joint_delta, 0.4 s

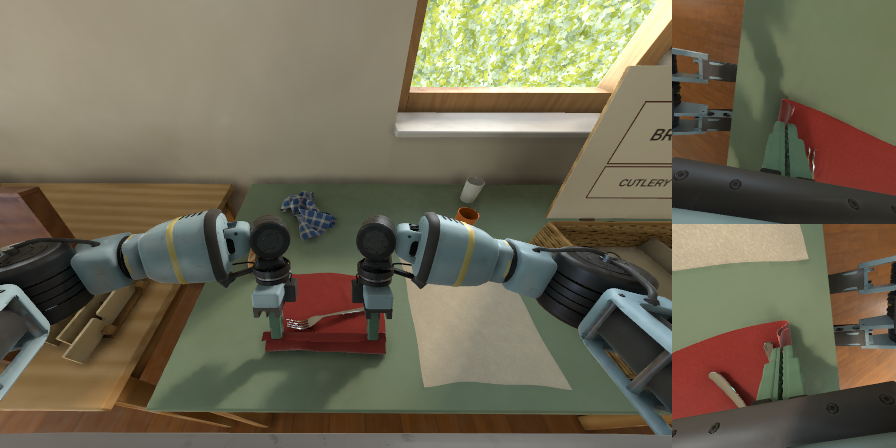R joints 93 24 -85 99 98 -98 -14, 361 -75 43, -50 0 -87, -87 0 50, 2. L joints 98 32 -90 103 102 -94 -18, 364 123 43, -49 0 -87, 87 1 -49, 2. Torso joints 420. Base. Head 0 45. Camera 188 0 530, 71 0 -70, 0 -100 0

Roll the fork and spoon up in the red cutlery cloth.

R504532479656386545612499 L506539484658376553615498 B500500500 E500501
